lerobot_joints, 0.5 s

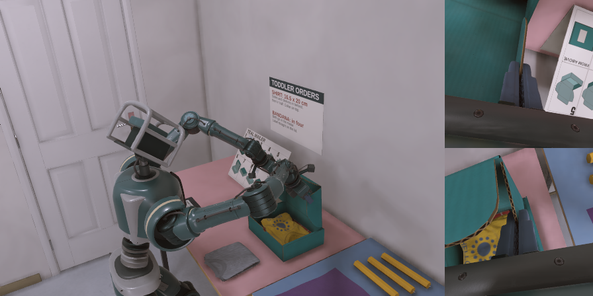R joints 121 38 -120 93 83 -60 -119, 609 -213 237, 57 -3 -82, -7 -100 -1, 3. L joints 124 5 -126 79 97 -58 -101, 601 21 236, 55 6 -83, -12 99 -1, 3. Torso joints 358. Base. Camera -196 -1232 1055, 37 84 -41, 90 -43 -8
{"right_j1.pos": 120.6, "right_j2.pos": 38.5, "right_j3.pos": -119.8, "right_j4.pos": 93.2, "right_j5.pos": 83.3, "right_j6.pos": -59.6, "right_j7.pos": -118.5, "right_grip.pos": 2, "left_j1.pos": 124.2, "left_j2.pos": 4.5, "left_j3.pos": -126.0, "left_j4.pos": 79.4, "left_j5.pos": 97.1, "left_j6.pos": -58.2, "left_j7.pos": -101.2, "left_grip.pos": 2, "t1.pos": 357.6, "forward.pos": 0.0, "left.pos": 0.0, "turn_left.pos": 0.0}

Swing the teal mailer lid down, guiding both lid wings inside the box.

{"right_j1.pos": 121.2, "right_j2.pos": 40.1, "right_j3.pos": -120.8, "right_j4.pos": 97.4, "right_j5.pos": 78.6, "right_j6.pos": -58.1, "right_j7.pos": -114.0, "right_grip.pos": 3, "left_j1.pos": 124.3, "left_j2.pos": 5.8, "left_j3.pos": -125.2, "left_j4.pos": 83.6, "left_j5.pos": 91.8, "left_j6.pos": -57.9, "left_j7.pos": -95.9, "left_grip.pos": 3, "t1.pos": 357.2, "forward.pos": -0.1, "left.pos": 0.2, "turn_left.pos": 0.0}
